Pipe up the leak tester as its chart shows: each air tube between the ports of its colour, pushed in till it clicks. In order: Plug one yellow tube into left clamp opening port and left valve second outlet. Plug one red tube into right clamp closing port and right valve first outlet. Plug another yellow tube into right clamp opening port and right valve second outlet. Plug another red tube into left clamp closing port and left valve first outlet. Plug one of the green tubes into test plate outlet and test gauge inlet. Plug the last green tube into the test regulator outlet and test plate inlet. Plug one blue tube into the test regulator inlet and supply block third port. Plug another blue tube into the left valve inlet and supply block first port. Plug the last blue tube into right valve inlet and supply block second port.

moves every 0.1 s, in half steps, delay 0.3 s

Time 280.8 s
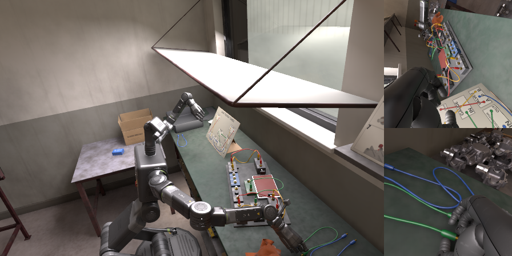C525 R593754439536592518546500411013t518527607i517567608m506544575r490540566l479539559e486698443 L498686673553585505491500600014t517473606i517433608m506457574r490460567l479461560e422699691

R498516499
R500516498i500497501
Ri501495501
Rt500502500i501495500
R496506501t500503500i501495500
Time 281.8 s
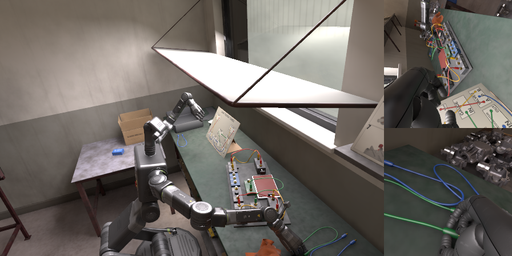C525 R593757439536591518546500411002t518534607i519559608m506543572r490540566l479539559e486699444 L498686673553585505491500600014t517473606i517433608m506457574r490460567l479461560e423699691

R496488499i504482488m500500497r500500497
R498478499t503520488i504481488m500500497r500500497l501501497
R498468500t502517491i503484491m500500497r500500497
R497462503t502512494i503488494m500500497r500500497l500500498
R497462503t501509495i502491495m500500497r500501497l500500498
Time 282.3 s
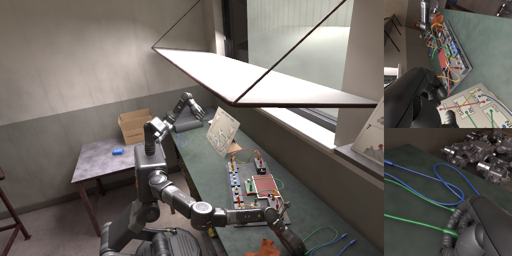C525 R593757439536592518546500411000t517535605i519556607m506543568r490540562l479539556e486699444 L498686673553585505491500600014t517473606i517433608m506457574r490460567l479461560e423699691

R498472500m500500497l500500498
Rm500501498r500501498l500501498
hold
Rm500501499r500501498l500501499
hold
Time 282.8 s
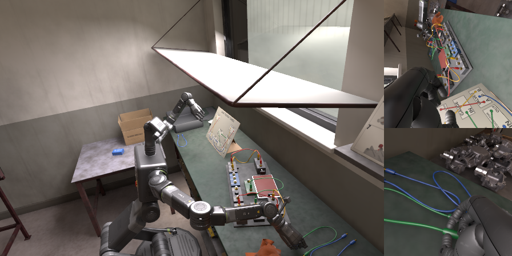C525 R593750439536591518546500411000t517535606i519556608m507544563r490541558l479540553e485697443 L498686673553585505491500600014t517473606i517433608m506457574r490460567l479461560e422699691

R498490500502498500500
R500474502502494500500r499502499l500501499
R502452501501490498500e500482498
R505432503501486498500
R507410504503482495500
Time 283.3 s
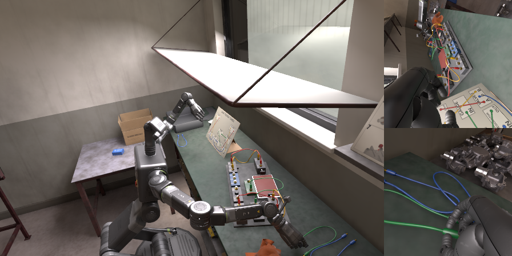C525 R593748439536591520547501412001t517535606i519556608m507545562r490542556l478541551e485697443 L498686673553585505491500600014t517473606i517433608m506457574r490460567l479461560e422699691

R508392508505476495500
R509376510504470491500
R507368513502466489500
R506362515499462486500e504468507
R506360517498460482500e503464514
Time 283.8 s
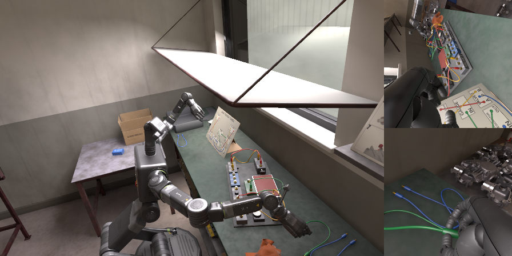C525 R596726441535589528562501422001t517535606i519556608m507545562r490543556l478542550e484692442 L498686673553585505491500600014t517473606i517433608m506457574r490460567l479461560e423699691

R503358520492460477500
R499364523488462476500
R496362528485462473500t503509495
R493362531480460470500
R490366533473462465500e501464514
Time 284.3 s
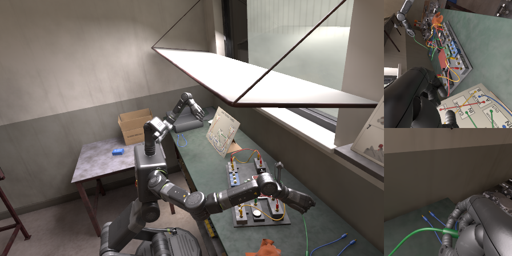C525 R597692445538585537583486446001t517535606i519556608m507545562r490543556l478542550e485684445 L498686673553585505491500600014t517473606i517433608m506457574r490460567l479461560e422699691

R485368539469464464500t501511494i501490494
R479376542467468465500t502513493i502488493
R476380547462468464500i502489494
R473390550460470464500t501511495i502491495
R468400553459474467500t501513493i502489493
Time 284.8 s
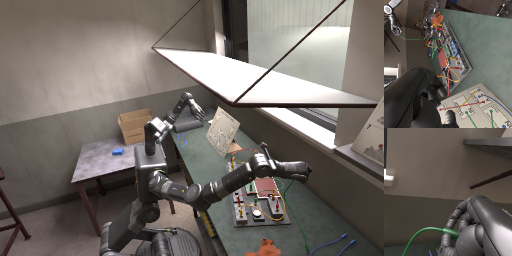C525 R595659454550581531587454481001t518535606i519556608m507545562r490543556l478542550e486675449 L498686673553585505491500600014t517473606i517433608m506457574r490460567l479461560e423699691

R462408557457476467500t502515492i503486492e485480499
R457416560455476466500t503517490i502484489
R452426563455478468500t503515492i500486491
R447438569455478468500t503511494i502490494m500501500
R443450571455480468500t502509495i502492495
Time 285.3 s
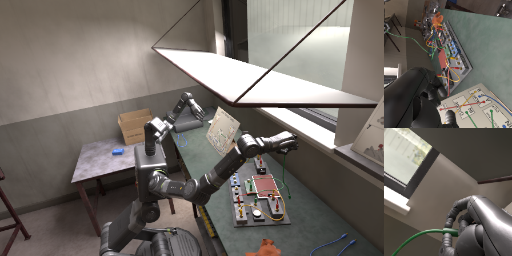C525 R588635467567573516569431521000t517535606i519556608m507545562r490543556l478542550e484670450 L498686673553585505491500600014t517473606i517433608m506457574r490460567l479461560e423699691

R439460572453480468500
R434470576454480470500i499491495
R431482579454480470500e481506482
R429492579453480468500t502511495
R428500577453480468500t502513493i502489493
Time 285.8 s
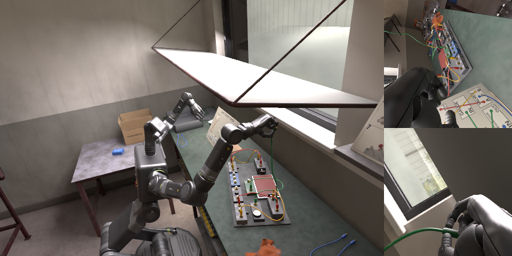C525 R575622484583556503543432559002t518535606i520556608m506546562r490543556l478542550e481671446 L498686673553585505491500600014t517473606i517433608m506457574r490460567l479461560e423699691

R426504578454480470500t502515492i503487492
R425508580454480470500t502517490i502485490
R423508582454478470500t503519488i502483488
R420508585455478468500t503521487i504481487e493498496
R415506589455478468500e493492498 L495504495
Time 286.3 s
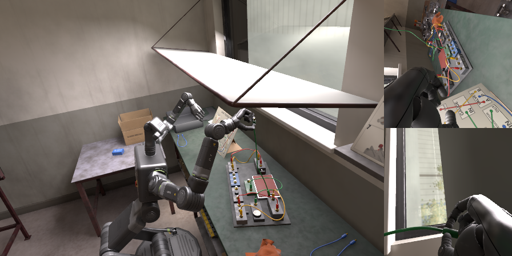C525 R558622503595531500515455588001t518535606i519556608m507546562r490543556l478542550e477673442 L498686673553585505491500600014t517473606i517433608m506457574r490460567l479461560e423699691

R412506594457478467500e497486503 L491516488
R408506596462480470500e501476512 L484532475
R409508600470482477500 L481546463500502498500
R412500604480488484500 L477560448502510489500
R420494612t503519488i504483488e528444555 L475572430503520479500
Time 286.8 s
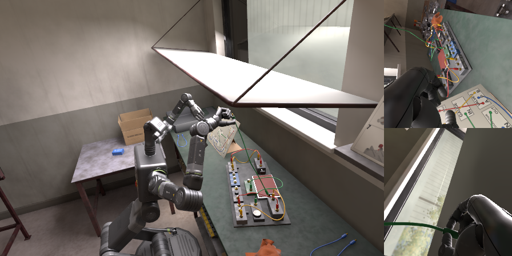C525 R537623526599505510490490599001t518535606i519556608m507546562r490543556l478542550e476671442 L497689671553585505491500600014t517473606i517433608m506457574r490460567l479461560e420701692

R427486616t503515492i503487492e532432574 L477574413503528470500
R433486621t502510495i502491495m500500499r500501499l500501499e527426586 L486566399504536464500
R437484614t502509495i502492495e517426588 L496552392504544464500
R445486602l501500500e522442591 L504540390502548467500
R453486586t501509495i501491495m500500501r500500501l501499501e518454584 L511532394501552471500
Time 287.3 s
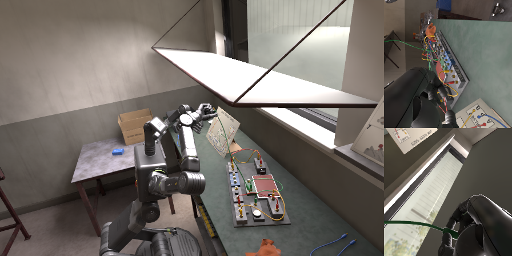C525 R518621555599500515485500599001t519535606i519556608m507546562r490543555l478542550e481657457 L493706652568573497508497600014t517473606i517433608m506457574r490460567l479461560e404709694

R462490571 L513532400500554475500
R470490553 L514532404498556482500
R478494536 L511530409495558487500e584548471
R486496520 L515530410492558494500
L519530409489558498500
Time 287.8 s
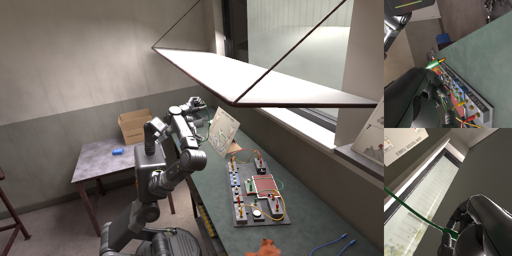C525 R507619577599500515485500599001t519535606i519556608m507546562r490544556l478542551e484644477 L495715626575556465548490587014t517473606i517433608m506457574r490460567l479461560e414720691

L524526406486554501500
L529520409486548503500
R497496497 L531512416489536505500e590518437
L530506427491524504500e572508448
L525502442494514501500e550502459
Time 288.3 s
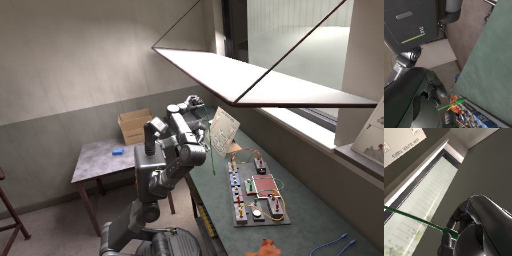C525 R505619579599500515485500599001t519535606i519556608m507546562r490544556l478542551e484643479 L500722602550549429583496556014t517473606i517433608m506457574r490460567l479461560e439731678

L517500459
L510498475
hold
hold
hold
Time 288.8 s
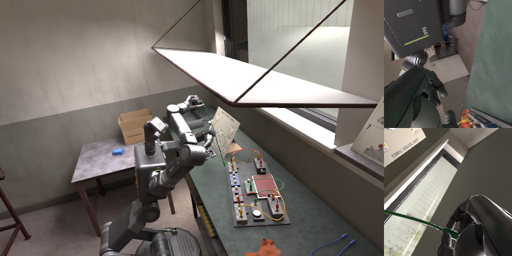C525 R505618579599500515485500599001t519535606i519556608m507546562r490544556l478542551e484642479 L505723589540547421589500545014t517473606i517433608m506457574r490460567l479461560e450732668

hold
L498498499
hold
hold
R497498497 L498498500
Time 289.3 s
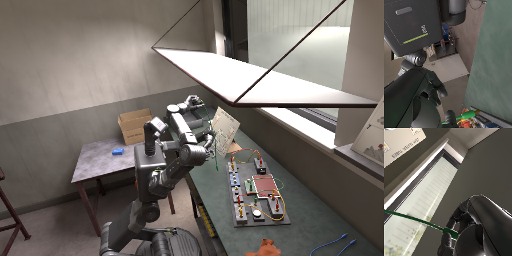C525 R505618579599500515485500599001t519535606i519556608m507546562r490544556l478542551e484643479 L505723589540547421589500545014t517473606i517433608m506457574r490460567l479461560e451733668

hold
hold
Rt500509495
hold
hold
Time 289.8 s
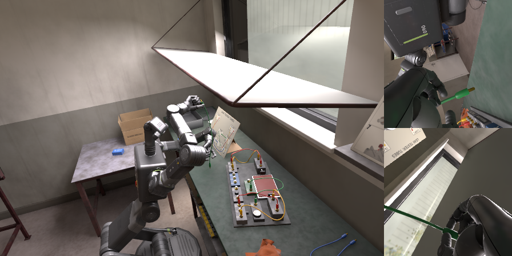C525 R505618579599500515485500599001t519535606i519556608m507546562r490544556l478542551e484643479 L505723589540547421589500545014t517473606i517433608m506457574r490460567l479461560e450733668

hold
hold
hold
hold
hold
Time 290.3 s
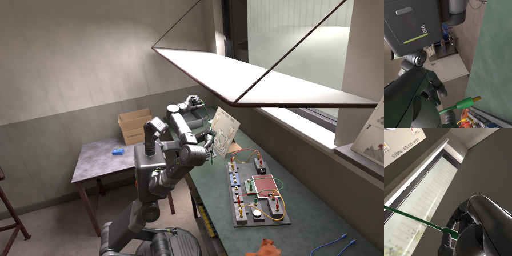C525 R505618579599500515485500599001t519535606i519556608m507546562r490544556l478542551e484643479 L505723589540547421589500545014t517473606i517433608m506457574r490460567l479461560e450733668

hold
hold
hold
hold
hold
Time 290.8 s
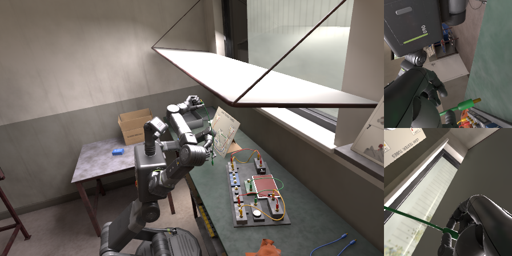C525 R505618579599500515485500599001t519535606i519556608m507546562r490544556l478542551e484643479 L505723589540547421589500545014t517473606i517433608m506457574r490460567l479461560e450733668

hold
hold
Rt499509496
hold
hold
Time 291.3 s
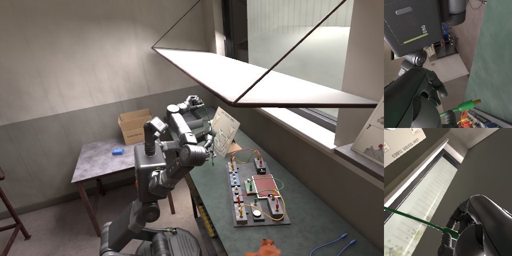C525 R505618579599500515485500599001t519535606i519556608m507546562r490544556l478542551e484643479 L505723589540547421589500545014t517473606i517433608m506457574r490460567l479461560e450733668

hold
hold
hold
hold
hold
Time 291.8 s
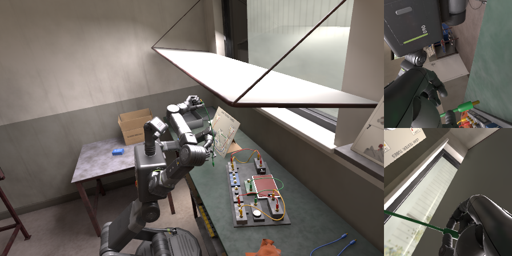C525 R505618579599500515485500599002t517535606i519556608m507546562r490544556l478542551e484643479 L505723589540547421589500545014t517473606i517433608m506457574r490460567l479461560e450733668

hold
hold
hold
hold
hold
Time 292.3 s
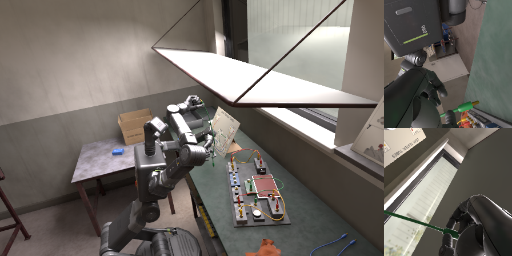C525 R505618579599500515485500599002t517535606i519556608m507546562r490544556l478542551e484643479 L505723589540547421589500545014t517473606i517433608m506457574r490460567l479461560e450733668

hold
hold
hold
hold
hold
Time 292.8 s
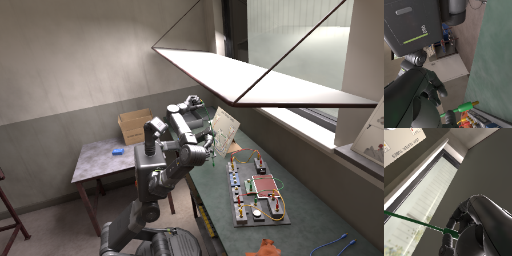C525 R505618579599500515485500599002t517535606i519556608m507546562r490544556l478542551e484643479 L505723589540547421589500545014t517473606i517433608m506457574r490460567l479461560e450733668

hold
hold
hold
hold
hold
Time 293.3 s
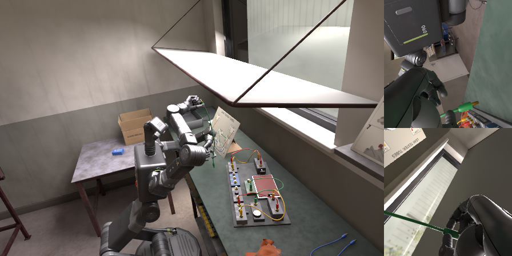C525 R505618579599500515485500599002t517535606i519556608m507546562r490544556l478542551e484643479 L505723589540547421589500545014t517473606i517433608m506457574r490460567l479461560e450733668

L501512498498500499500
L506524492495500497500
L514530480493500496500
L518526471493500496500
L518518465495500497500
L517508467
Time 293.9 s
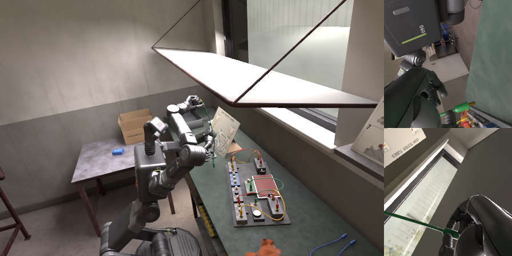C525 R505618579599500515485500599002t517535606i519556608m507546562r490544556l478542551e484643479 L506726588541545421589500545014t517473606i517433608m506457574r490460567l479461560e450734668

L514502472500500498500
L509500479t500497500i500503500
L507498486t501495500i501505500
L502496489i501505500
L501496494t500497500i500505500
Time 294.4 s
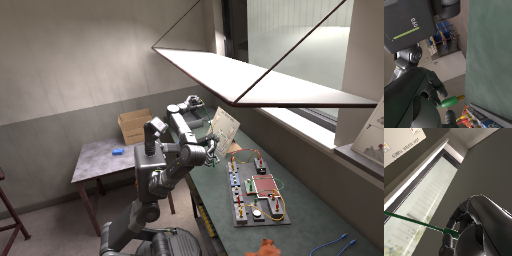C525 R505618579599500515485500599002t517535606i519556608m507546562r490544556l478542551e484643479 L511730580541541419589499545013t517473606i517433608m506457574r490460567l479461560e454738661

L499498496i500505500
L500498498t500499500i501505500
Rt502509495 L500498498t500498500i501505500
L500498498t500497500i501505500
L499498496t500497498i500504497
